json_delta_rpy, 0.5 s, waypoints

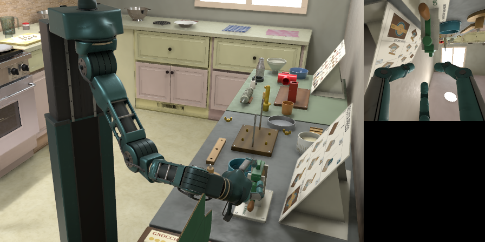R 582 239 1034, -33 93 -16, -83 -20 52, 50, tips 0 -33 152, 29 17 153, -29 17 152. Base. Camera 1284 -557 1658, -73 55 -40, 60 80 2

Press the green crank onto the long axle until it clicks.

{"done": true}
